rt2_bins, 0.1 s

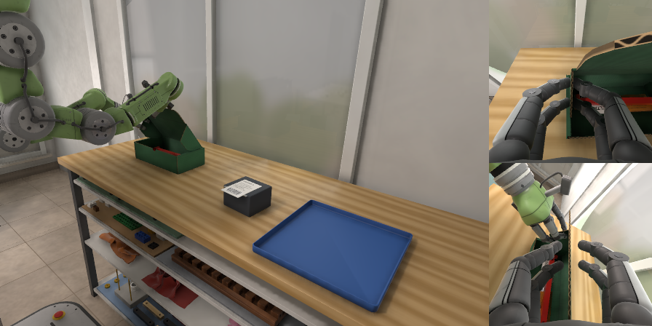R 625 24 248, 34 82 -47, 80 1 59, 23, tips 18 -20 146, 18 19 147, -18 20 147, -18 -20 146. L 650 144 152, 84 -3 -55, -5 -100 -3, 0, tips 19 8 145, 18 -6 145, -18 -6 145, -18 8 146. Base. Camera -180 -1052 508, 75 56 -36, 61 -79 3

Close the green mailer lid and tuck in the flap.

0 129 130 128 128 128 128 207 128 128 128 128 128 128 128 128 128 128 128 128 128 128 128 128 128 128 255 128 128 128 128 128 128 128 128 128 128 128 128 128 128 128
